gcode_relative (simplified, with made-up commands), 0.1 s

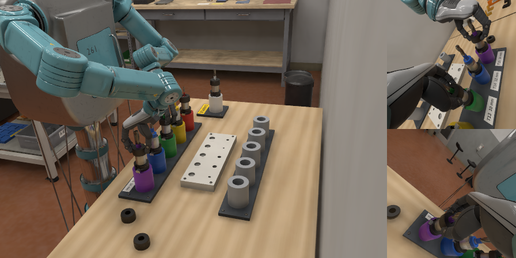R 324 -194 153, 0 0 -100, -100 5 0, 33, tips 15 22 124, 23 71 125, 5 70 125. L 324 5 153, 0 1 -100, -83 56 0, 33, tips 16 -23 124, 23 -71 125, 6 -71 125. Base. Camera 805 -1008 702, -31 83 -47, 95 32 -6

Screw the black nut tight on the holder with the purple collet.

T1 G91 G1 X0.0 Y0.0 Z0.0 A-0.1 B0.0 C-11.9 S18.4
T2 G91 G1 X-0.3 Y-0.5 Z-0.3 A0.1 B0.2 C-11.8 S18.6
